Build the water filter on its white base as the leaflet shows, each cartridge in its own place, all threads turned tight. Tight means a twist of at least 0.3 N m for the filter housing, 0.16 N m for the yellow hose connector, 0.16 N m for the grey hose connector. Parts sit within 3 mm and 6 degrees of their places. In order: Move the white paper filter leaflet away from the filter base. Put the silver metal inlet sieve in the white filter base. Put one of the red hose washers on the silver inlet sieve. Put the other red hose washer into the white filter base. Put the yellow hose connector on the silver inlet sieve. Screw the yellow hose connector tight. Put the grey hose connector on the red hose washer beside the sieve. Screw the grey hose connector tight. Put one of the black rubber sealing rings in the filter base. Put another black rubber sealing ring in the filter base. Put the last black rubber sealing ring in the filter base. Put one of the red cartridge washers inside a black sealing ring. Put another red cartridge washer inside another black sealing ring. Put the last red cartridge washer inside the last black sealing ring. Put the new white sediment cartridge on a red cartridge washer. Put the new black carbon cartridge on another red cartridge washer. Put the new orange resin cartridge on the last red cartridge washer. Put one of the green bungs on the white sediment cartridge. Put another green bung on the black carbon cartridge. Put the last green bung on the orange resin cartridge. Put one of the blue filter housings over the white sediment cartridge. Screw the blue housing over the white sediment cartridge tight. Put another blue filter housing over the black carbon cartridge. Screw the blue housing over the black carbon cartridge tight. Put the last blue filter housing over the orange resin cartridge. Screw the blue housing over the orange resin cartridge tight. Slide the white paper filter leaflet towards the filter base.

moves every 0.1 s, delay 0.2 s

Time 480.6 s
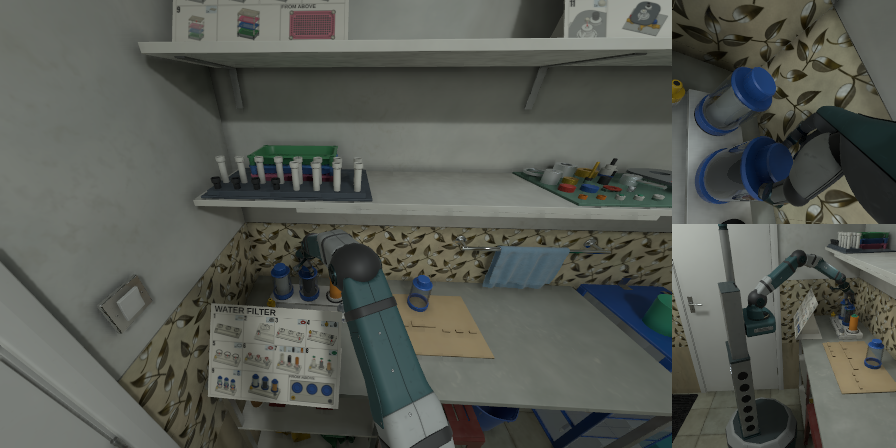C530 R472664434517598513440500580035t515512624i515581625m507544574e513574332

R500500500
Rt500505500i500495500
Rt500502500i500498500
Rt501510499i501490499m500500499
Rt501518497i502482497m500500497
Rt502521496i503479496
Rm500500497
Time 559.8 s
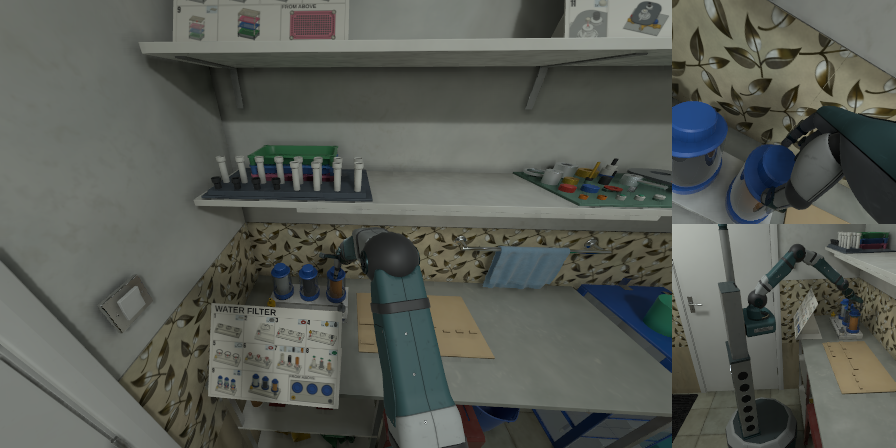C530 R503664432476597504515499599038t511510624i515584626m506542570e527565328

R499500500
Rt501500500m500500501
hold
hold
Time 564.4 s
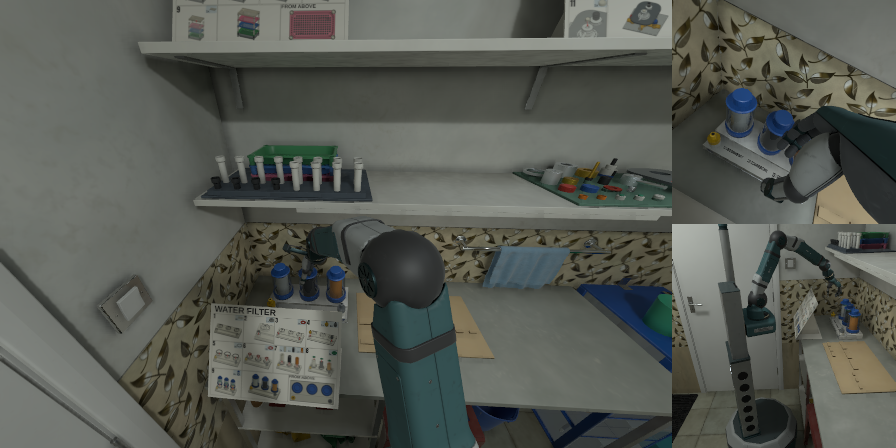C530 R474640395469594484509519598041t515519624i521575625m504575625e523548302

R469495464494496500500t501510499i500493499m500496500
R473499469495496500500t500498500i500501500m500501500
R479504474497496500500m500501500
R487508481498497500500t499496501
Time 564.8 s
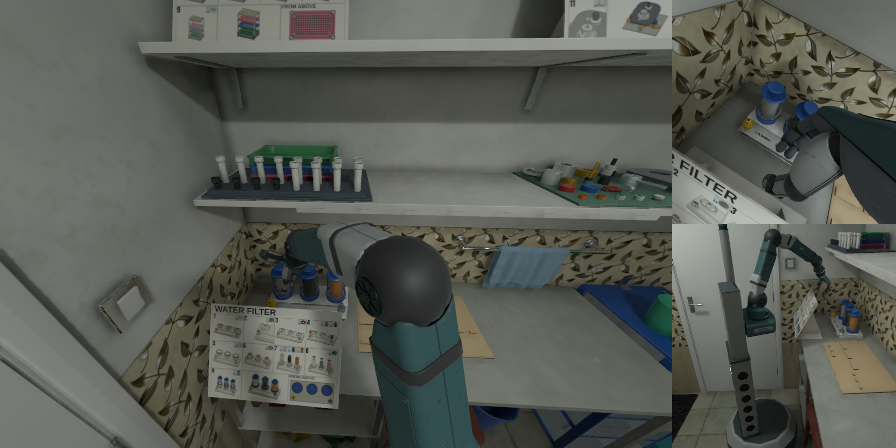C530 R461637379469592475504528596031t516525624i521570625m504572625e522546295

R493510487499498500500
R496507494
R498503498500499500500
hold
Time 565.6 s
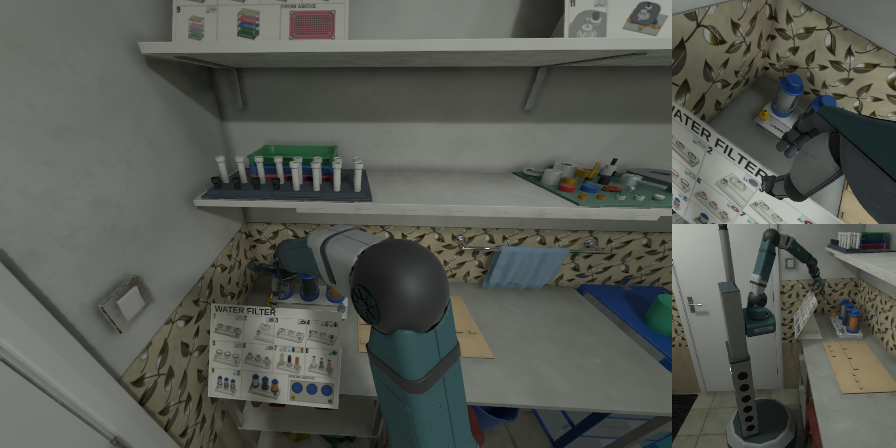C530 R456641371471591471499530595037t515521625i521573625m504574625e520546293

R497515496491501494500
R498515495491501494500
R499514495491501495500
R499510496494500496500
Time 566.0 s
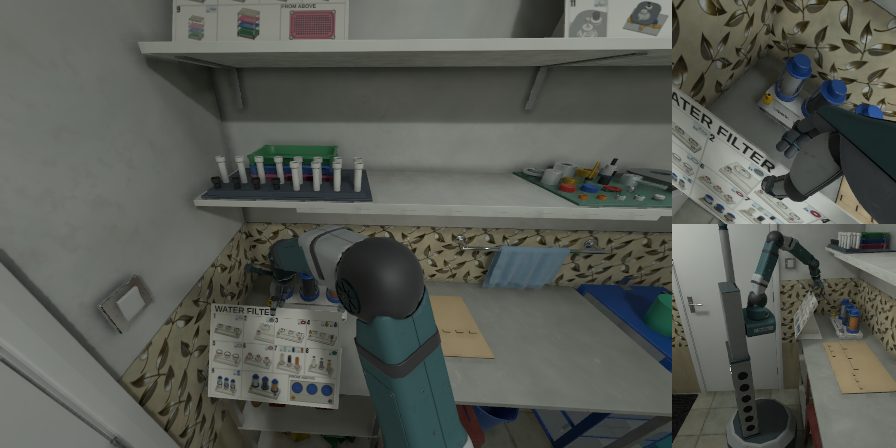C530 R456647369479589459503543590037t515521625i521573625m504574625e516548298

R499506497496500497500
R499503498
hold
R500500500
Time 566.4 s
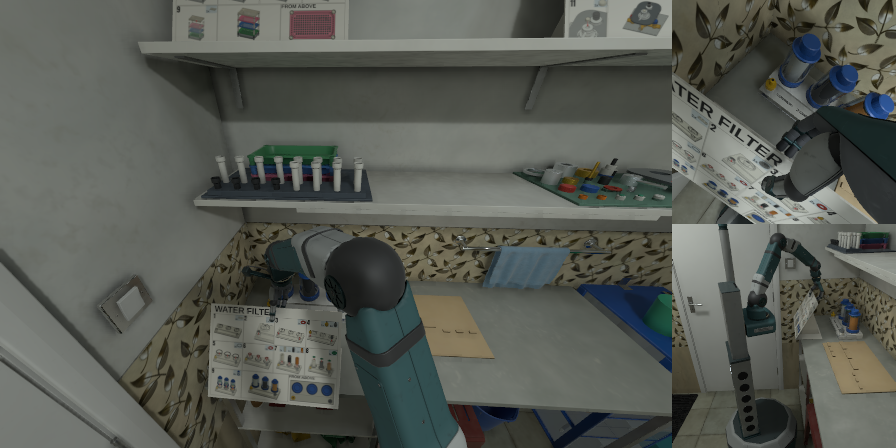C530 R456651367483586452506550586037t515521625i521573625m504574625e513551303

Rt500506500i500497501m500496501
hold
Rt500506500i500495500m500495500
Rt500505500i500493500m500494500
Rt500505500i500494500m500494500
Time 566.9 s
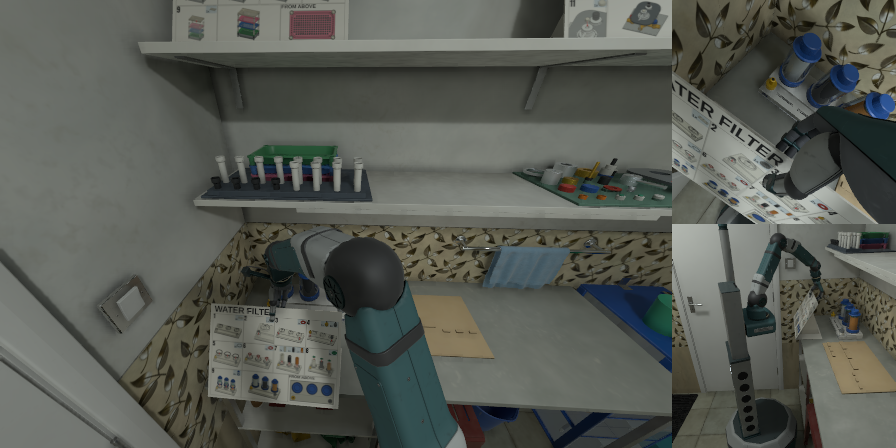C530 R456651367483586452506550586031t515525625i521571626m504571626e512551303

Rt500504500i500494500m500494500
Rt500504500i500494500m500494500
Rt500505500i500494500m500494500
Rt500505500i500494500m500494500
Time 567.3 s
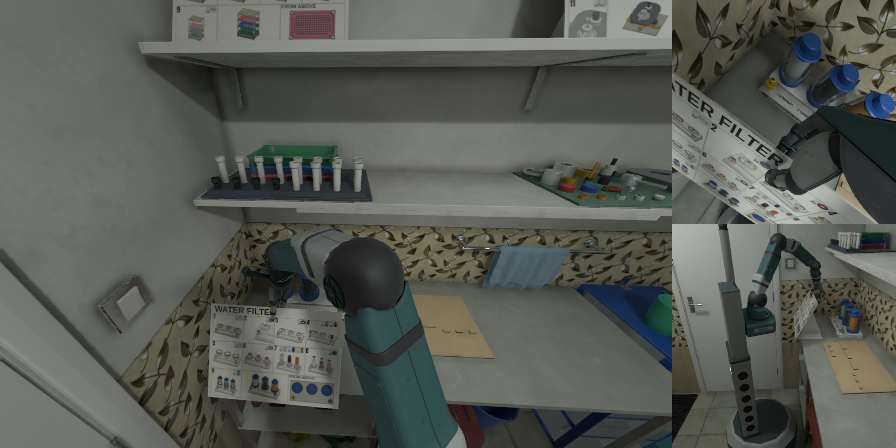C530 R456651367483586452506550586018t515531625i521563626m504564626e512551303

Rt500505500i500493500m500494500
Rt500505500i500493500m500494500
Rt500505499i500494499m500494499
Rt500504500i500497499
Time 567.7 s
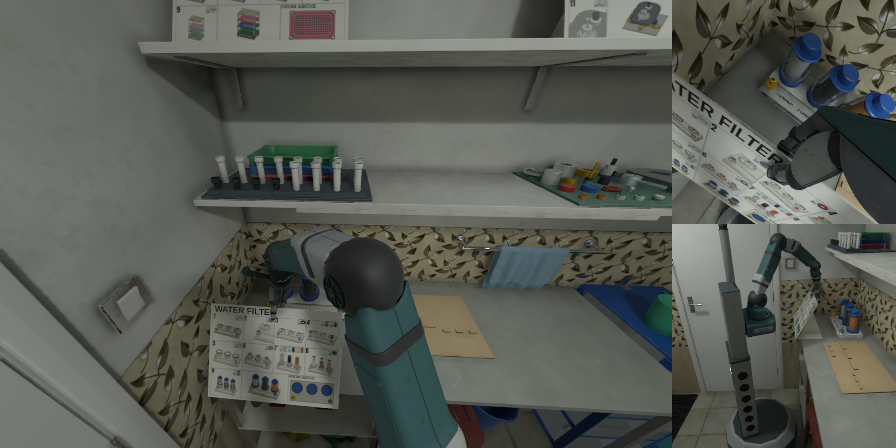C530 R456651367483586452506550586005t515536625i521556626m504556626e512551303

Rt501513495i499490496m500496497
Rt503525489i498483492m500493495
Rt504533482i498477488m501489493
Rt504532483m501489494
hold
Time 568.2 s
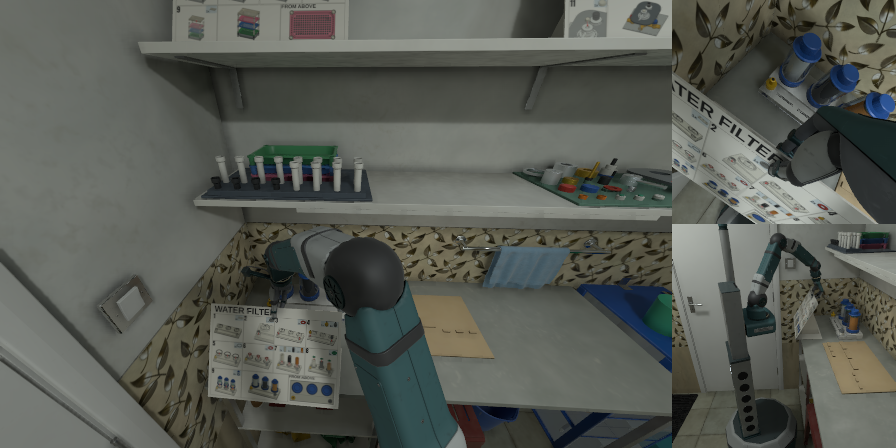C530 R456651367483586452506550586000t516540624i523552626m504553625e512551303

hold
R502499505t504531484
R505498510500499499500
R506498514
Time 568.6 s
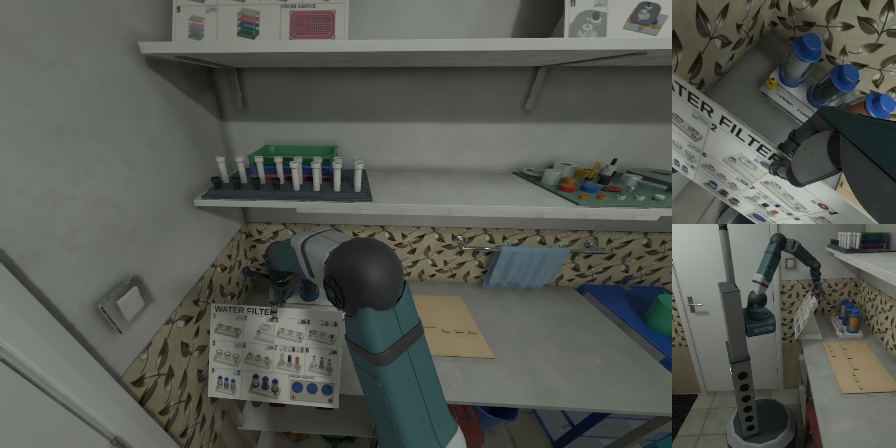C530 R456651367483586452506550587000t515540624i521552626m505552625e512551303

R507499516
R507499517500499499500
R508499517
R508499518500499499500
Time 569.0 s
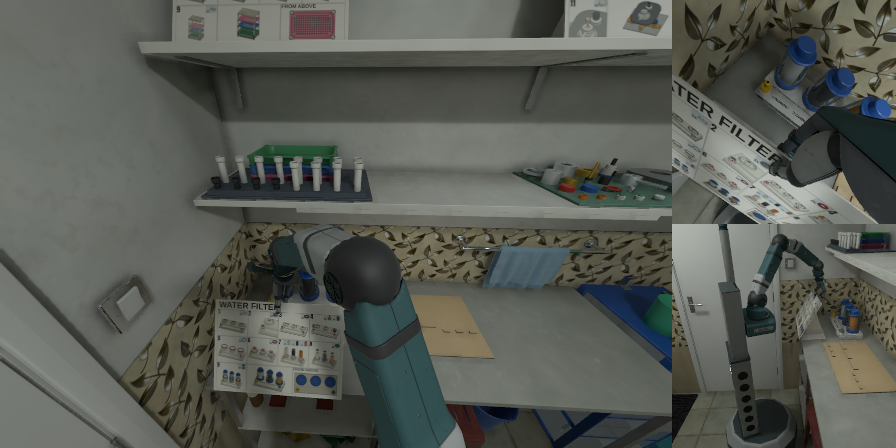C530 R458651372484586452506550587000t515540624i521552626m505553625e512553306

R507499517
R507500515
R506500513500499499500
R505500511
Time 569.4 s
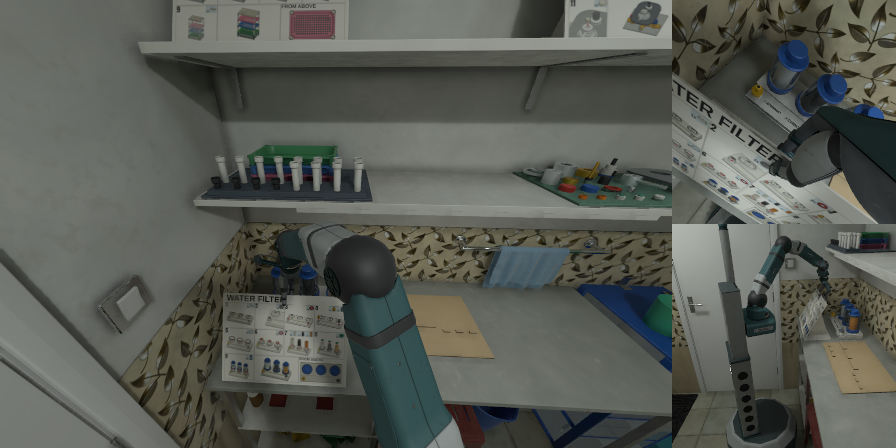C530 R461651380486586451505550587000t515540624i521552626m505553625e512556310

R504501508
R502500504
hold
hold
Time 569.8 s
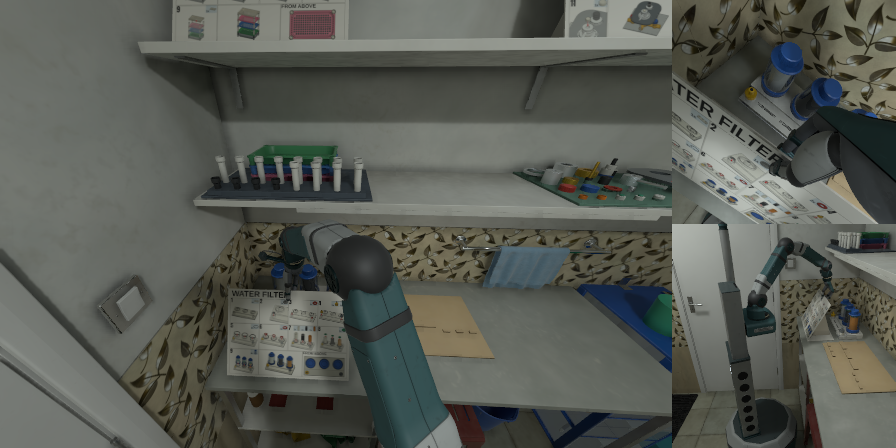C530 R463651385487586451505550587000t515540624i521552626m505553625e512557313

Rt502516493i499488495m500495497
Rt501500500i500499500m500499500
Rt500498500i500502500m500502500
Rt500497500i500505500m500504500
Rt500491500i500512500m500510500
Rt500481500i500519500m500515500
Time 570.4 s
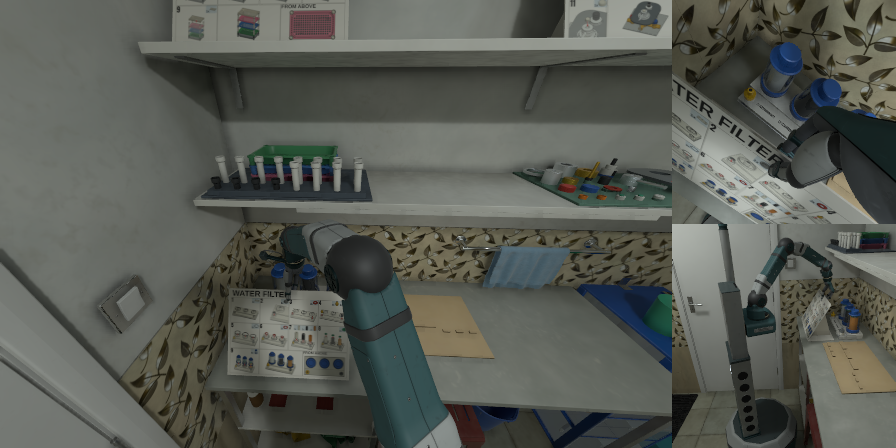C530 R463651385487586451505550587001t515538624i520553626m505554625e512558314

Rt500485500i500516499m500515500
hold
Rt500498500i501503500
hold
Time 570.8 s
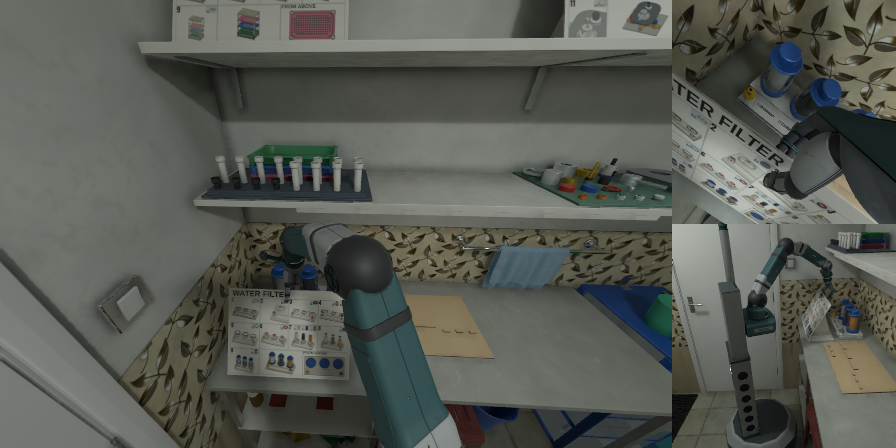C530 R463651385487586451505550587032t515523624i520570626m505569625e512558314

hold
Ri500499500
R501497502501500501500
R501492504505500502500
R501486506508499504500
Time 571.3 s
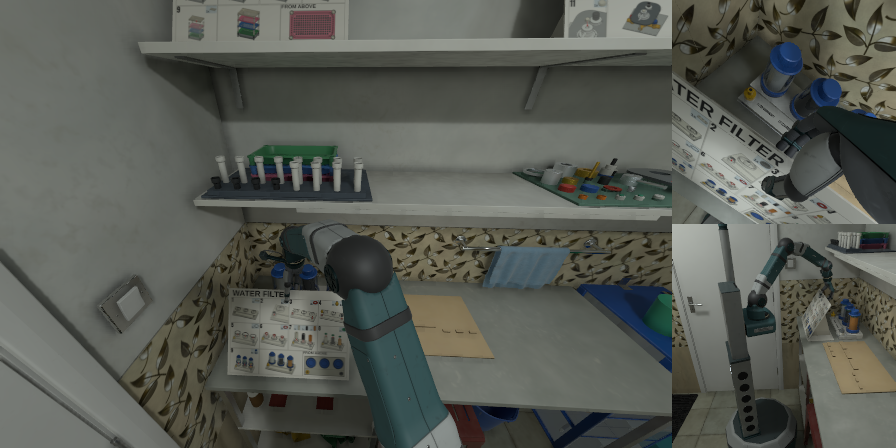C530 R463651385487586451505550587037t515521624i521573626m505573625e512558314

R502481508511499506500
R502481509512499506500
R502484507511499505500
R502486506508499504500
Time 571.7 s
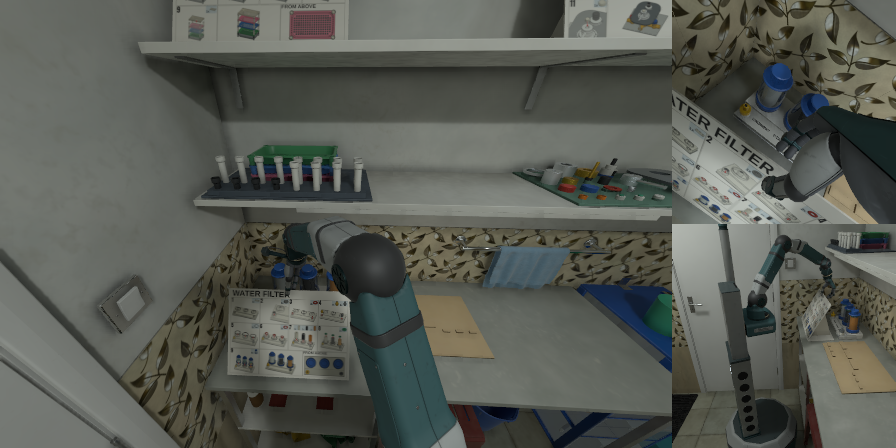C530 R464645389482591463501538593037t515521624i521573626m505573625e515554310

R502488504505500502500
R504488497504499501500
R509487486504497500500
R514487474505495500500
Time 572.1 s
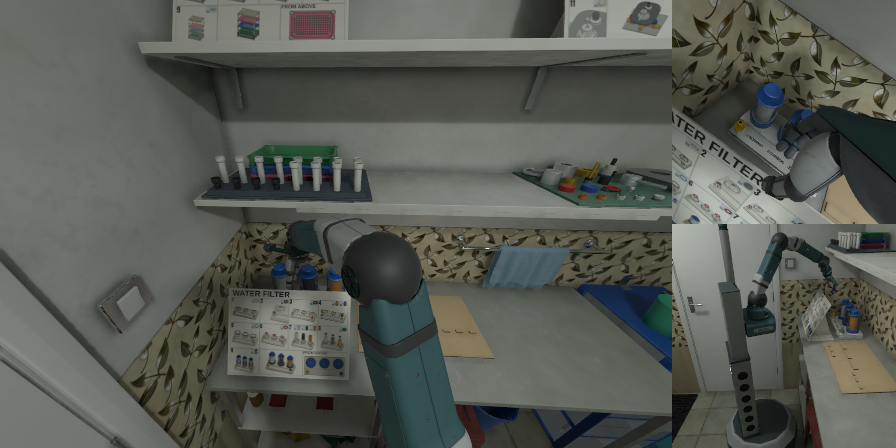C530 R464639391478594473498528596037t515521624i521573626m505573625e518551305

R517488466505494500500
R518490462505493499500
R517492462505493499500
R515494466505494499500
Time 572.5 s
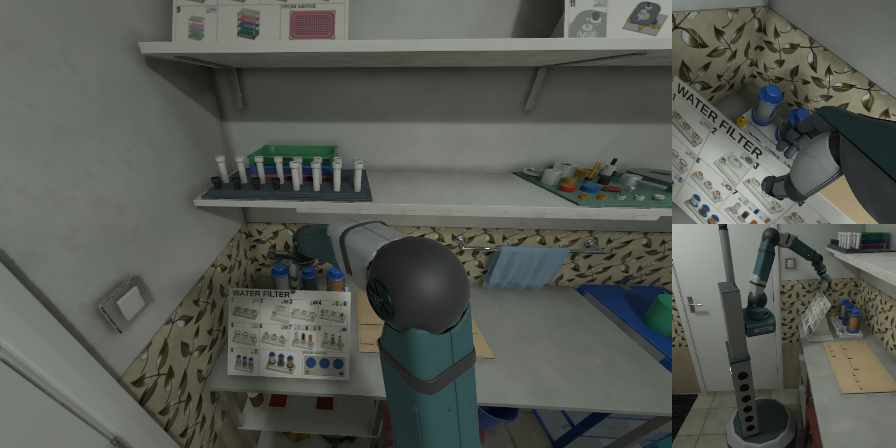C530 R471634379479596479491520598037t515521624i521573626m505573625e524545293

R511495473503495499500
R506497483501497499500
R502499493
R500500499500500500500
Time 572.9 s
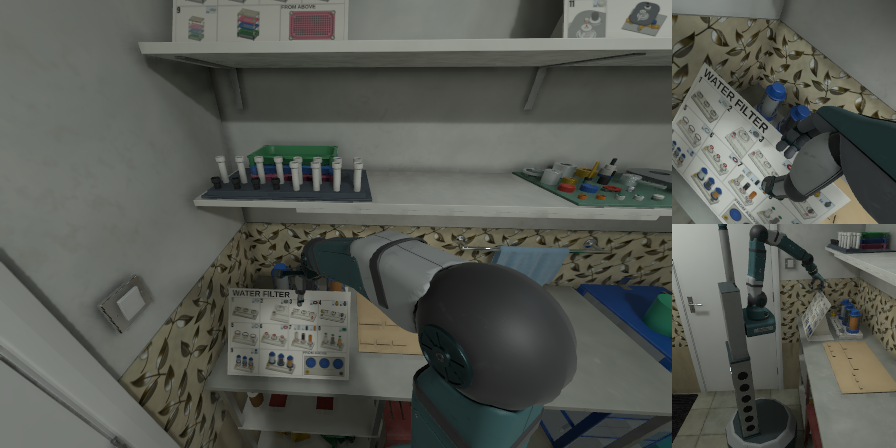C530 R477631366482597484483513598037t515521624i521573626m505573625e532541278

hold
hold
R500500500
hold
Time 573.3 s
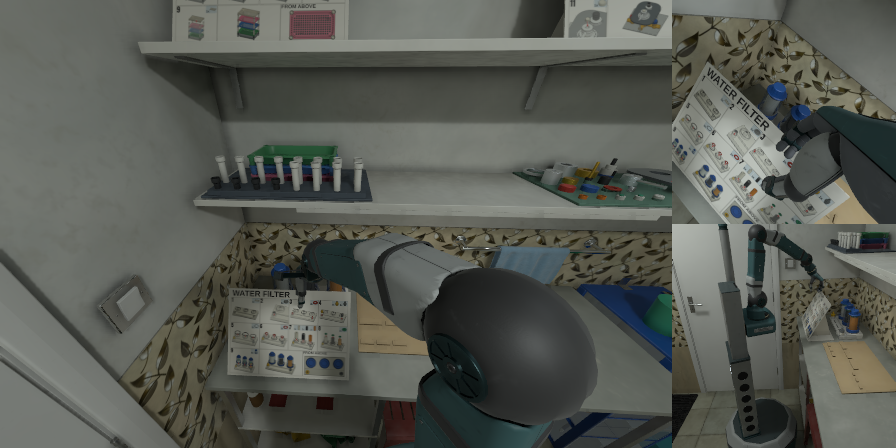C530 R477631365482597484483513598037t515521624i521573626m505573625e533540276

hold
hold
hold
hold
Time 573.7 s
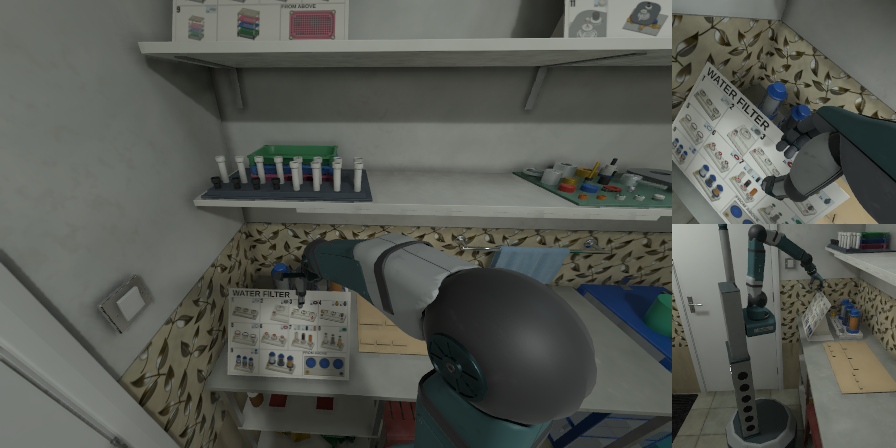C530 R477631365482597484483513598037t515521624i521573626m505573625e533540276

done
